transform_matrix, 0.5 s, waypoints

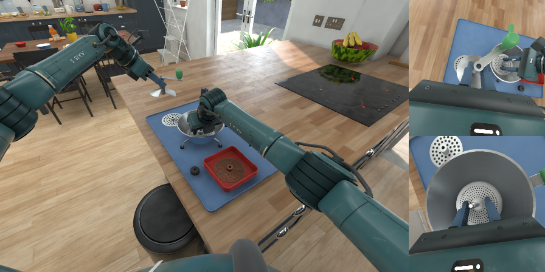R 623 136 56, 42 28 -86, 56 -83 0, 36. L 676 290 208, 44 -47 -77, -73 -69 0, 18. Base. Head 11 41. Camera 112 17 486, 74 15 -66, 20 -98 0
right matrix: 0.716 0.556 0.423 0.623 0.480 -0.831 0.279 0.136 0.507 0.003 -0.862 0.056; gripper: 0.036
left matrix: 0.529 -0.725 0.441 0.676 -0.555 -0.688 -0.467 0.290 0.642 0.002 -0.766 0.208; gripper: 0.018
base: 0.000 0.000 0.000
head: 0.200 0.720

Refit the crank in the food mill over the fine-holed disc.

right matrix: 0.724 0.541 0.429 0.610 0.467 -0.841 0.273 0.118 0.508 0.003 -0.861 0.133
left matrix: 0.453 -0.808 0.377 0.670 -0.616 -0.590 -0.523 0.273 0.645 0.004 -0.764 0.207; gripper: 0.008
